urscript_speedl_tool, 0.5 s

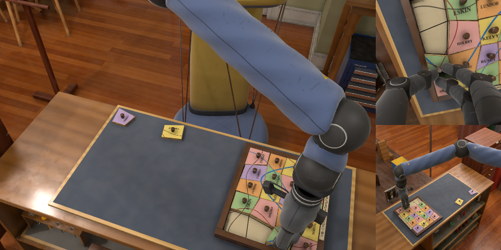R 230 783 370, 0 100 0, 61 0 79, 0, tips 0 -11 176, 15 15 178, -15 4 175. Base. Camera 1646, 0 74 68, 100 0 0

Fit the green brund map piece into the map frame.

speedl(in_tool([-0.001, 0.001, 0.019, 0.00, 0.00, -0.05]), a=5)
rq_move(255)
set_thumb([0.000, 0.000, 0.000])
set_index([0.000, 0.000, 0.000])
set_middle([0.000, 0.000, 0.000])
set_base([0.000, 0.000, 0.000])
